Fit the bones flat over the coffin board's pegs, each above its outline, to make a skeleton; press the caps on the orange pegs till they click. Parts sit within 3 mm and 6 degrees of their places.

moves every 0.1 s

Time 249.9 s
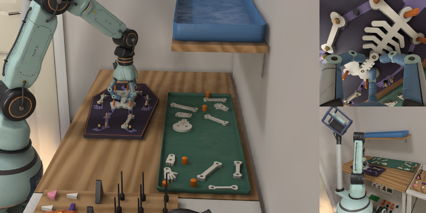C523 R468678701500600501600500502036t500474632i522513632m477513632e414568652

R501492500
R505489499
R511489498t500501500
R524493495t500503499i498498499m503499499
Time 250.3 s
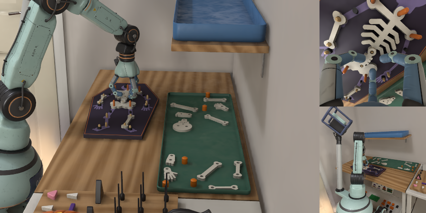C523 R470674700500600501600500502036t500474632i522513632m477513632e413568651

R536498493t500502500i498499500m502499500
R544501491i498499499m502499499
R547501491t500501500i498499500m502499500
R548501491t500501500i499500500m501500500
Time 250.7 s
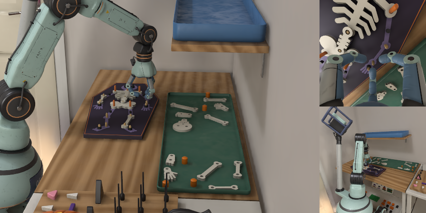C523 R488673697499600501600501502032t500476632i520512631m480512631e423573655

R548503491499500499500i498499500m502499500
R547507491t500500501i501500501m499500501
R546510492
R544507492
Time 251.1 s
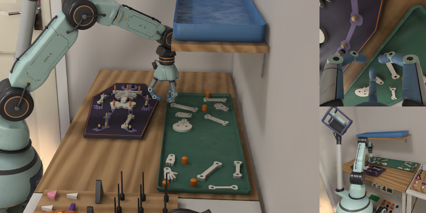C523 R509676693499600500600501502031t500476633i520511632m480511632e436584659

R540503492
R531501494
R520500497
R510499498
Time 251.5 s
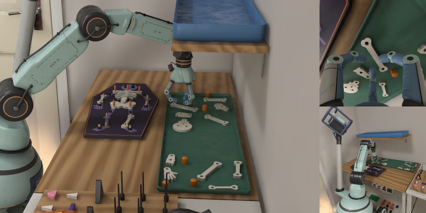C523 R524677691499600500600501502031t500476633i520512632m479512632e445593660

hold
R500500500
hold
R500501501
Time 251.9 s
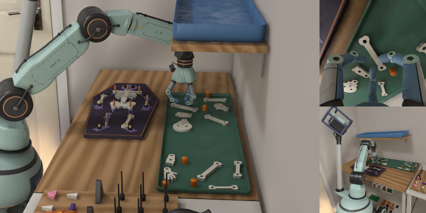C523 R524677691500600500600500502031t500476633i520512632m479512632e446593660

R500507500500501499500
R500513500
R500514500
R500513500
